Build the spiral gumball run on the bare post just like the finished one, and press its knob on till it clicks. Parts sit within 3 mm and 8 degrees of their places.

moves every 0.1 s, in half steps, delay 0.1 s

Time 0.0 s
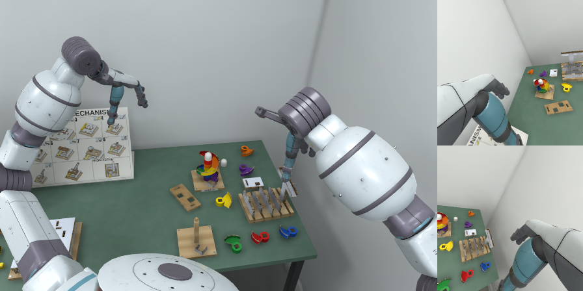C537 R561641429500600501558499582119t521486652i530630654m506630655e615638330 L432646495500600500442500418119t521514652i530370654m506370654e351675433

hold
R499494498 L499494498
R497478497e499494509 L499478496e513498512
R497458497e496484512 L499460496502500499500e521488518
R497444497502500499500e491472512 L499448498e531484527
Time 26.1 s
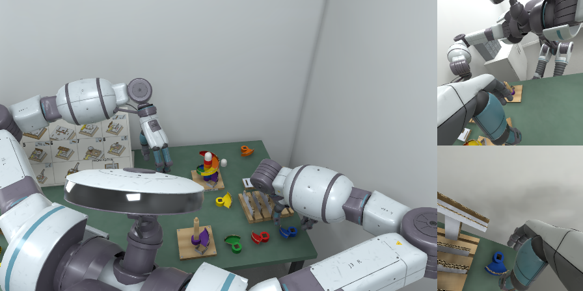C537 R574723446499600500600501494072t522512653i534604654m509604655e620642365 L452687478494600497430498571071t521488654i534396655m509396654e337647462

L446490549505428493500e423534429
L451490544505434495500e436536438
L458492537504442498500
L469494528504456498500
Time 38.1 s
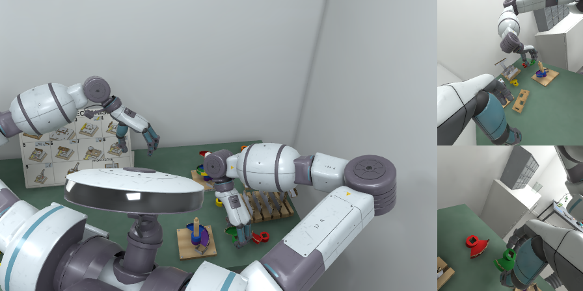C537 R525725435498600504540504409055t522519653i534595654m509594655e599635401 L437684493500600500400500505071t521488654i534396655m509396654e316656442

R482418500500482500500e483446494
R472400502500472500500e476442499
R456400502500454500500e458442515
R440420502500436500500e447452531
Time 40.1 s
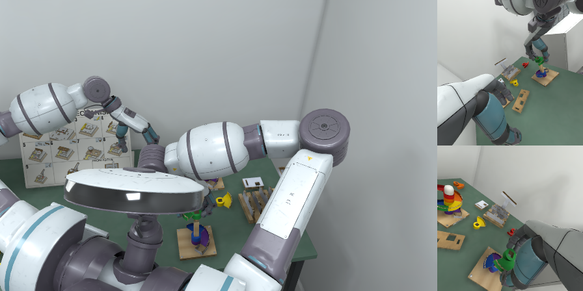C537 R488701436496600499597504522055t522519653i534595654m509594655e569613417 L437684492500600500400500505071t521488654i534396655m509396654e316656442

R498528498
R498528498
R500526498
R502530500500498500500e495512509
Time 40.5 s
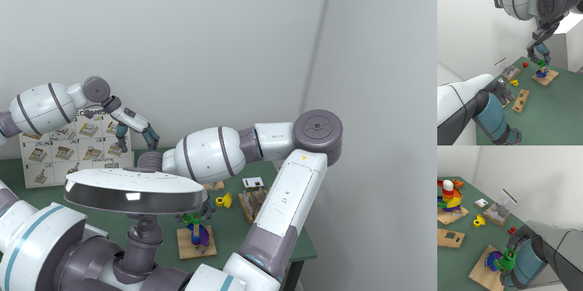C537 R487706435498600499598502521055t522520653i534595654m509594655e567616420 L436684493500600500400500505071t521488654i534396655m509396654e316656442

R500540500500496500500e494518513
R500554500500496500500e492530519
R500564500e491538523
R500562500e493538523
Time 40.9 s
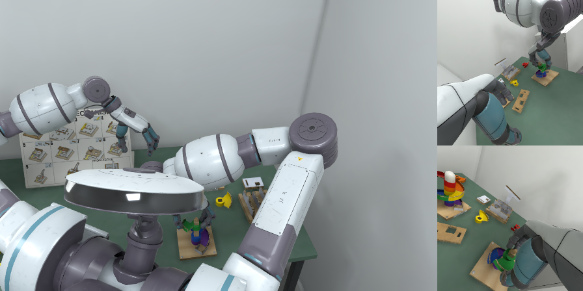C537 R488715435498600499597502523055t522520653i534595654m509594655e566620423 L437684492500600500400500505071t521488654i534396655m509396654e316656442

R500548500e490528517
R500530500500504500500
R500514500500510500500
R500502500500514500500t500506500i500497500m500497500
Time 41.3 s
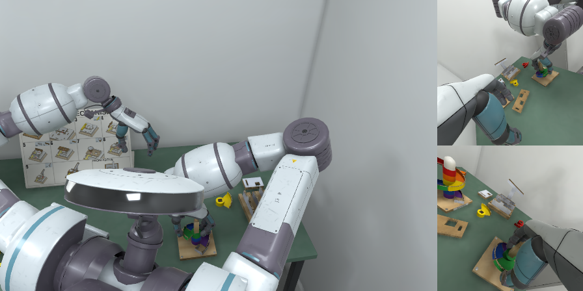C537 R488724435498600499598502522055t521520653i534595654m509594655e564626427 L437684492500600500400500505071t521488654i534396655m509396654e316656442

R500502500500510500500t501500500i500499500m500499500
R500502500t500499500i500501500m500501500
hold
Rt500499500i500501500m500501500
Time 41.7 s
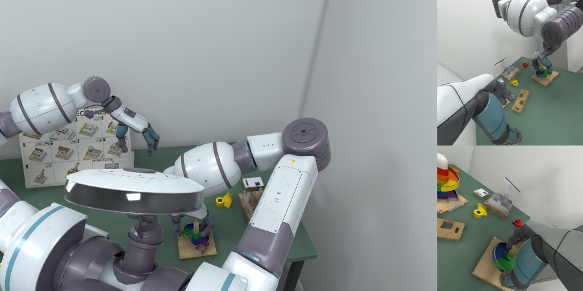C537 R488724436498600499599502516058t521518653i534596654m509595655e564627427 L437684493500600500400500505071t521488654i534396655m509396654e316656442

Ri500501500m500501500
Rt501495500i499505500m500506500
Rt501494500i499508500m500509500
Rt500496500m500507500
Ri500503500m500502500
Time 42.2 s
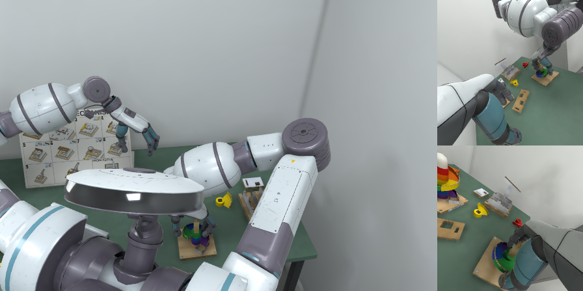C537 R488724435498600499599502516070t522513653i533602654m509603655e564627427 L437684492500600500400500505071t521488654i534396655m509396654e316656442

R500498500
R500482500i500499500
R500460500t500501500
R500428500
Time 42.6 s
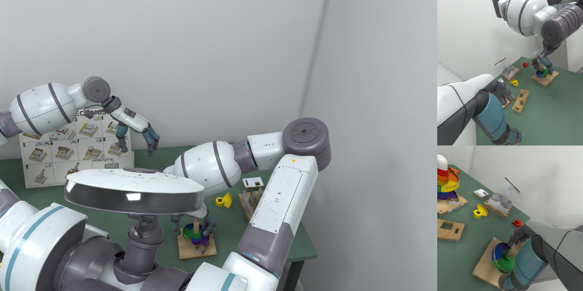C537 R488722436498600499599502516071t521512653i533604654m509603655e564626427 L437685493500600500400500505071t521488654i534396655m509396654e316656442

R500402502t500499500i500501500m500501500e511438462
R503394508
R510406519
R526438543500502498500m500501500
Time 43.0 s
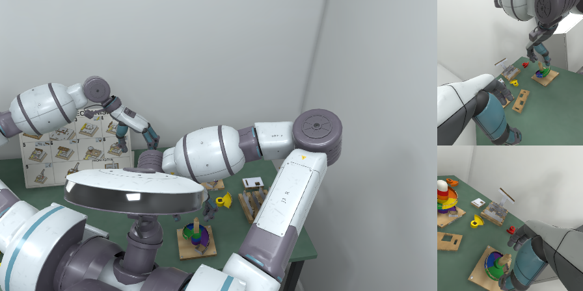C537 R488703436498600499599502516072t521512653i533604654m509604655e567615420 L436684492500600500400500505071t521488654i534396655m509396654e316656442

R543470569500502496500e528496478
R556500592500502496500e529516488
R563518601501502496500e527522493
R563538601501504496500e507502495
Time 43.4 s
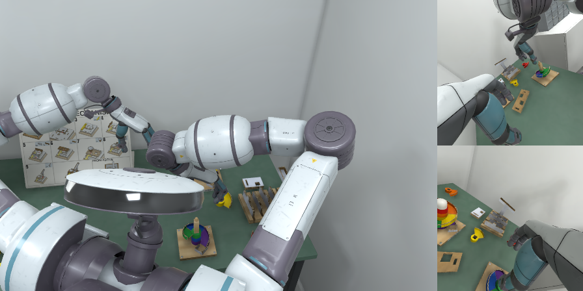C537 R497698451500600498599500515073t521511653i533604654m509605655e573614415 L437684492500600500400500505071t521488654i534396655m509396654e316656442

R560550595503502496500e498496498
R555560588503502496500e497516510
R550570580503502496500e504540520
R545574571503502496500
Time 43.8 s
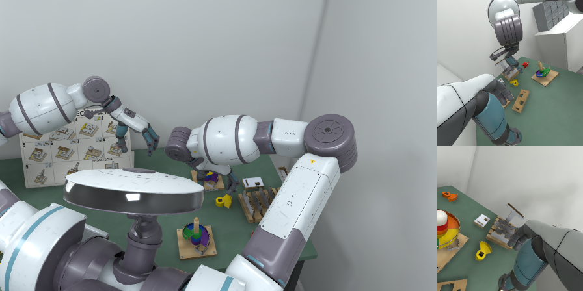C537 R509708469503600499599498513073t521511653i533604654m509605655e574616415 L436684492500600500400500505071t521488654i534396655m509396654e316656442

R538572560
R528558545504500498500
R520542530504500498500
R510522517
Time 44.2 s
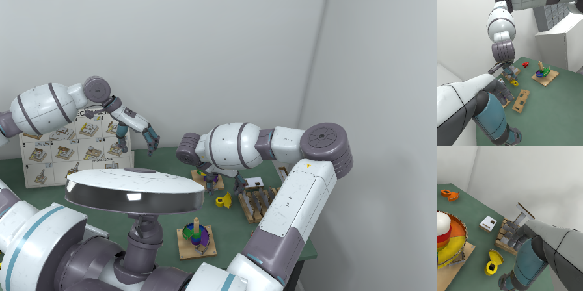C537 R516720481504600499599496512073t521511653i533604654m509605655e575625420 L437685493500600500400500505071t521488654i534396655m509396654e316656443

hold
hold
hold
R499518506
